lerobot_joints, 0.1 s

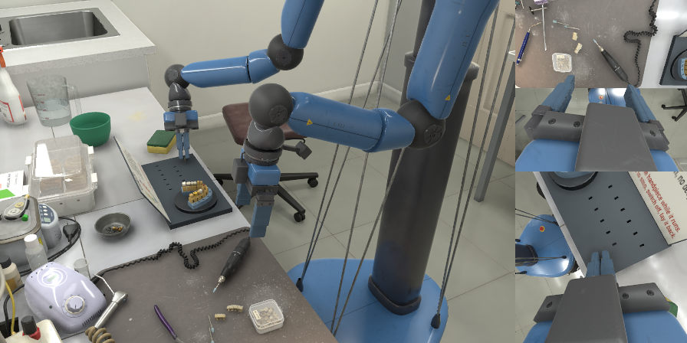R joints 35 10 70 32 -91 -109, 454 -334 34, 18 53 -83, 95 -32 0, 6. L joints -8 4 109 0 -102 -3, 482 157 164, 17 -3 -98, -19 -98 0, 94. Torso joints 754. Base. Camera 795 811 716, -38 -76 -53, -89 45 -1
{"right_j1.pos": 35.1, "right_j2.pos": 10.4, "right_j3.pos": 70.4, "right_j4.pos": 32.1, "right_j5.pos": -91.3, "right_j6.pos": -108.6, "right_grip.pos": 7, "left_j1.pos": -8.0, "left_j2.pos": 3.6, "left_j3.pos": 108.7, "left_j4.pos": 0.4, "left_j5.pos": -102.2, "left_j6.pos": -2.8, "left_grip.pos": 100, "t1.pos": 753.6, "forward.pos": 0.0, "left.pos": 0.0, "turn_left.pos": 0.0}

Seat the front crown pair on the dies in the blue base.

{"right_j1.pos": 35.2, "right_j2.pos": 9.8, "right_j3.pos": 72.9, "right_j4.pos": 32.1, "right_j5.pos": -93.0, "right_j6.pos": -107.5, "right_grip.pos": 0, "left_j1.pos": -8.0, "left_j2.pos": 3.5, "left_j3.pos": 108.7, "left_j4.pos": 0.5, "left_j5.pos": -102.2, "left_j6.pos": -2.8, "left_grip.pos": 100, "t1.pos": 753.6, "forward.pos": 0.1, "left.pos": 0.1, "turn_left.pos": 0.0}
